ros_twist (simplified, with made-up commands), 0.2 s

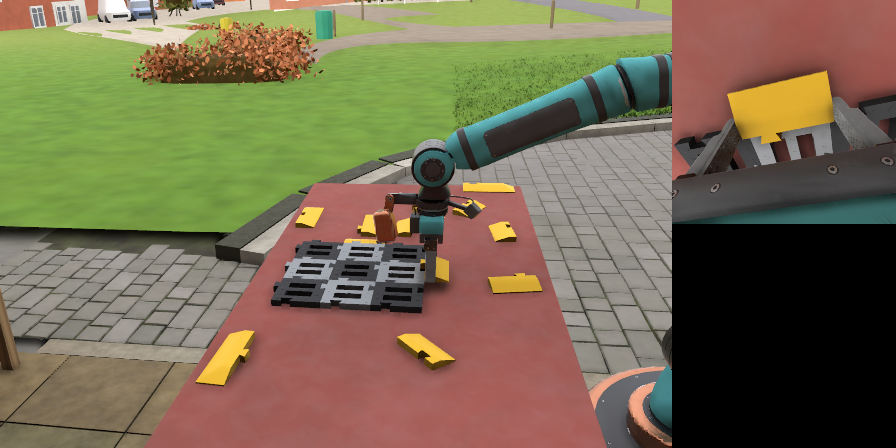R 630 74 833, 0 0 -100, -11 99 0, 99. Base. Camera 468 1278 1407, 27 -89 -37, -96 -28 -4

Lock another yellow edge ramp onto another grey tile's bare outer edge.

twist: {linear: {x: 0.003, y: -0.003, z: -0.014}, angular: {x: 0.00, y: 0.00, z: 0.00}}
gripper: {position: 0.088}
cmd_vel: {linear: {x: 0.000, y: 0.000}, angular: {z: 0.00}}
